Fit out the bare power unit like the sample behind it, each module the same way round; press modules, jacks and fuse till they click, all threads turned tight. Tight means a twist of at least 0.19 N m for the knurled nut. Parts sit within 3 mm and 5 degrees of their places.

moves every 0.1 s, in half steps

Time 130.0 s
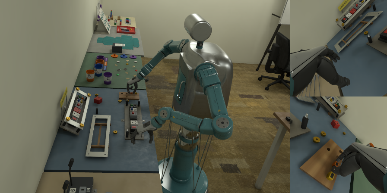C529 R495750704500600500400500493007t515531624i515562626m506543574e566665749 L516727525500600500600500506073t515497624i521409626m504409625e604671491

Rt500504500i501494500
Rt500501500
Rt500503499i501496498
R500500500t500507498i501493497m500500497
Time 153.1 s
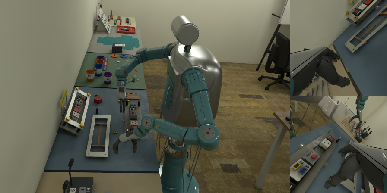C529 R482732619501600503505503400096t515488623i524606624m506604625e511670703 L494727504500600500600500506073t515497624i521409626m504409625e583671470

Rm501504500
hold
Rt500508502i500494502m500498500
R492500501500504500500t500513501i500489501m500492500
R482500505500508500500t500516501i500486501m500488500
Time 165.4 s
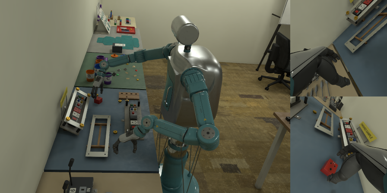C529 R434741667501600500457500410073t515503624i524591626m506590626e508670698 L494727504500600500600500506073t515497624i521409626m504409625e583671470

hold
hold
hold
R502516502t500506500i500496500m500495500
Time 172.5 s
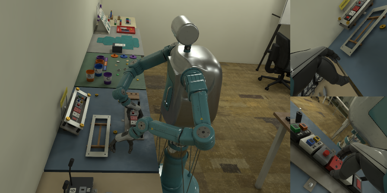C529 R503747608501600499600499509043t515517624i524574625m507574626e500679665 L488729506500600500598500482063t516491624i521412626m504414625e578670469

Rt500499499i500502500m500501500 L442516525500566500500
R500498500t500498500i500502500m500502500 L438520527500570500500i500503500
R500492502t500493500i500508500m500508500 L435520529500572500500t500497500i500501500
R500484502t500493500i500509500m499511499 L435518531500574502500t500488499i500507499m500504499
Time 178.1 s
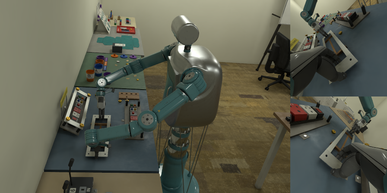C529 R449751615500600501507501400036t515522624i524573625m507573625e501678672 L455751522501600500507500400036t515479625i521428626m504427625e519681506

R509434511 L509434509
R522418522 L522420522
R543428540 L545428540
R562450557 L562448557
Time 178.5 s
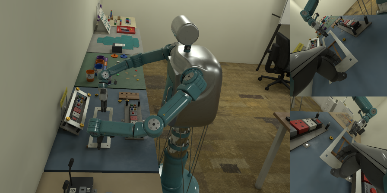C529 R453736619499600501507501400036t515522624i524573625m507573625e502672686 L459737526500600499507499400036t515479625i521428626m504427625e527682496

R575476568e546480602 L573472568
R576490572 L577490570
R578498573 L578498573
R578500573 L578500573
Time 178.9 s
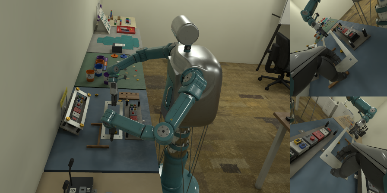C529 R469733633499600501507501400036t515522624i524573625m507573625e513669706 L475733541500600499507499400036t515479625i521428626m504427625e539687490

R578502573 L576500572502502500500
R576502572 L576500572t501492498
R576500572 L576500572
R577502570 L577502570
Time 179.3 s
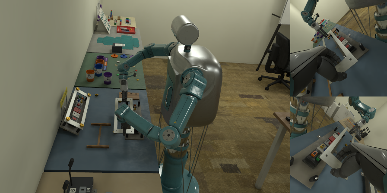C529 R485733648499600500507500400036t515522624i524573625m507573625e528664720 L491733556500600500507500400036t515479624i521428626m504427625e546690489

R573506566 L573506566
R563510559 L563510559
R543518542 L543518542
R522524522 L522524522
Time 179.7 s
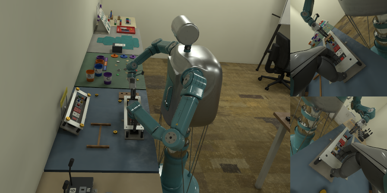C529 R499735660499600500507500400036t515522624i524573625m507573625e540658728 L505736568500600500506500400036t516479624i521428626m504427625e550695491

R507518507 L507518507
L502508500
hold
hold
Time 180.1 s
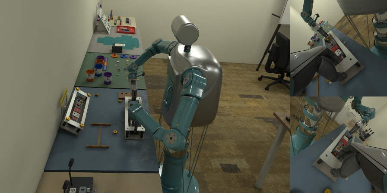C529 R500738661500600500507500400036t515522624i524573625m507573625e541658728 L506738568500600500506500400036t516479624i521428626m504427625e551695491

R498500500
hold
L500500502
R500500502
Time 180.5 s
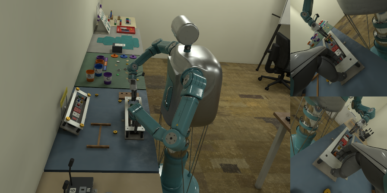C529 R499738661500600501507501400036t515522624i524573625m507573625e541658728 L506738569500600500506500400036t516479624i521428626m504428625e551695492

R500502502 L500502502
R500504500 L500504500
R500506500 L500506498
R500508500 L500508500
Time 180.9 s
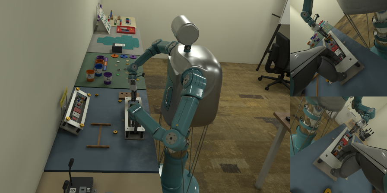C529 R499739661500600500507500400036t515522624i524573625m507573625e541659728 L506739569500600500506500400036t516479624i521428626m504427625e552696492

R500510500 L500512500
R500510500 L500510500
hold
hold
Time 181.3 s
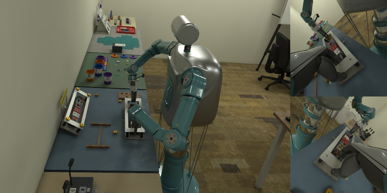C529 R499741661500600500507501400036t515522624i524573625m507573625e540660728 L506741569500600500506500400036t516479624i521428626m504428625e552696492

hold
R500504500 L500504500
R500510500 L500510500
R502512500 L500512500
R502510500 L500510500
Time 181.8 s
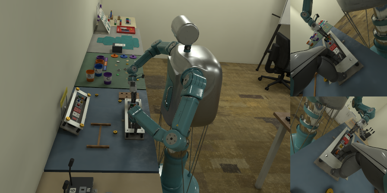C529 R499742661500600500507500400036t515522624i524573625m507573625e540660727 L506743569500600500506500400036t516479624i521428626m504428625e552697492

hold
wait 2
Rt501504499i500498500m500498500 Lt500496499i500503499
R498498500t500500499i500499500m500499500 L500498500t500501500i500501500m500501500
R498496500t500499500i500501500m500501500 L500496500i500499500m500499500
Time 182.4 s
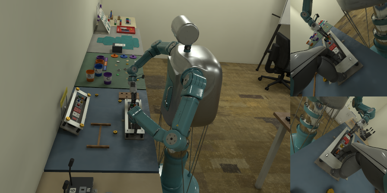C529 R499743661500600500507500400038t515521624i524574625m507574625e540661727 L506743569500600500506500400038t516480624i521428626m504427625e553697493

R500496500t500498500i500502500m500502500 Lt500501500i500498500m500498500
R500494500t500498501i500503500m500503500 L500494498t500502500i500498500m500497500
R500492500t500497500i500503500m500503500 L500492500t500503500i500497500m500496500
R500488500t500496500i500502500 L500488500t500503500i500497500
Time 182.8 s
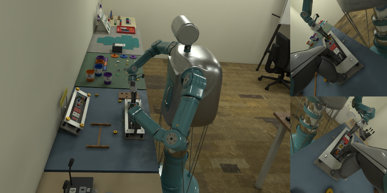C529 R499741661500600500507500400044t515518624i524577625m507577625e540660727 L506742569500600500506500400043t515483624i521425626m504424625e552696492

R502482500 L500482500i500496500
R500474500 L500474500m500499500
R500466500 L500466496500498500500
R500464500 L497462482500490500500
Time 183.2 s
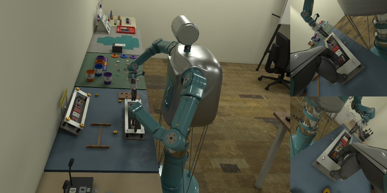C529 R499736661500600501507501400046t515516624i524577625m507577625e541658729 L505736568500600500508500400047t515484624i521422626m504422625e551695491

R500466500 L495464461500478500500
R500480500 L489472435500458500500
L487482415500440500500
L484486404500430500500i500501500
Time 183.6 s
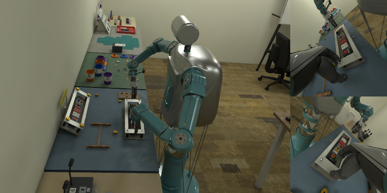C529 R499732661500600500507500400046t515516624i524577625m507577625e542656729 L503730553500600500541500409047t515484624i521422626m504422625e559689482

L484488400500428500500
R500500500 L484488398500428500500
L484488400500428500500
L484490400500428500500
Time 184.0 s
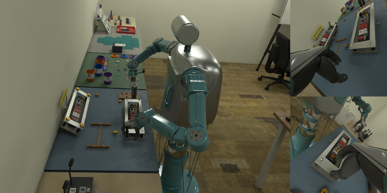C529 R499732661500600500507500400046t515516624i524577625m507577625e542656729 L499728532500600500581500441046t515484624i521423626m504422625e573677472

L484490400500428500500
L484490402500428500500
L484490406498432500500
L487494417498440500500
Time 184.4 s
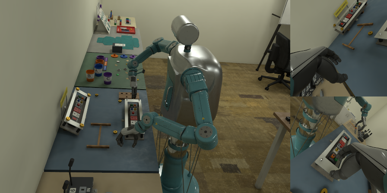C529 R499732661500600500507500400046t515516624i524577625m507577625e542656729 L496725513500600500599500487046t515484624i521423626m504422625e580670469

L489498433500450500500
L494506453500468500500
L496512472498484500500
L499512486
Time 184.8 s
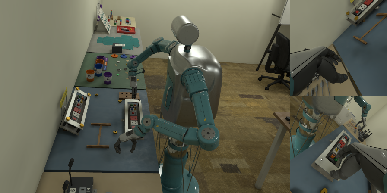C529 R499732661500600500507500400046t515516624i524577625m507577625e542656729 L494727504500600500600500507046t515484624i521423626m504422625e583672470

hold
hold
hold
R479500508500510500500t500502500m499499500
R452500518500520500500t500507500i500498500m499497500e490496497
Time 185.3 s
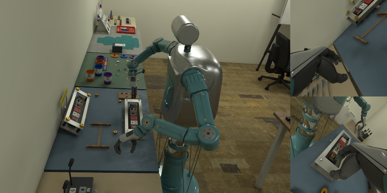C529 R498732662500600500505500400046t515516624i524577625m507577625e542656729 L495727503500600500600500507046t515484624i521423626m504422625e583672471

R421500530500530500500t500502500i500499500m500499500
R401500538500538500500t500505500i500497500m500498500
R388500545500546500500t500498500i500499500
R382498547500548502500
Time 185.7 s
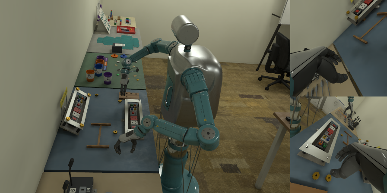C529 R479732669500600500478500402039t515521624i524575625m506575625e537657727 L494727503500600500600500507046t515484624i521423626m504422625e583672471

R380500548500548502500
R378500548500548500500t500499500m500501500e454514472
R378500548500548500500e448512468
R380500546502548502500
